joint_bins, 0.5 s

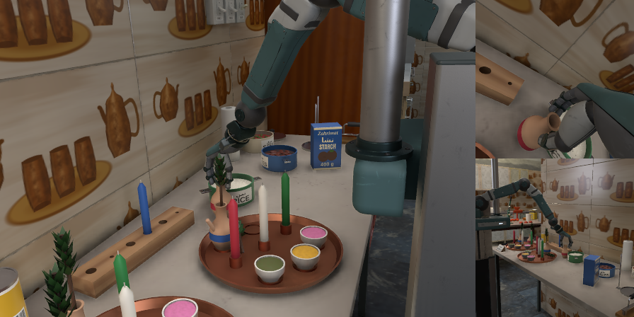R joints -63 60 87 -4 0, 343 586 104, 0 0 -100, 45 89 0, 43, tips 15 18 125, 24 76 126, 7 76 125. Torso joints 872. Base. Camera -639 168 529, 89 33 -32, 33 -94 -5

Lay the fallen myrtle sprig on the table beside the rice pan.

128 105 138 141 128 113 128 128 128 128 128 128 128 128 128 128 128 128 128
